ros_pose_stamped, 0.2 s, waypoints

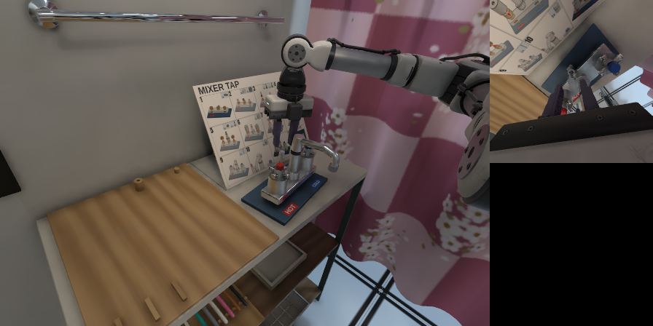R 672 -77 152, -1 0 -100, -30 -95 1, 32. Base. Camera 232 351 451, 70 -49 -53, -54 -84 5
pose: {position: {x: 0.6716, y: -0.0774, z: 0.1516}, orientation: {x: 0.988, y: -0.154, z: -0.003, w: 0.002}}
gripper: {position: 0.0320}
base: {forward: 0.0000, left: 0.0000, turn_left: 0.000}

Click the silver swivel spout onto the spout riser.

pose: {position: {x: 0.6716, y: -0.0778, z: 0.1969}, orientation: {x: 0.988, y: -0.154, z: -0.003, w: 0.002}}
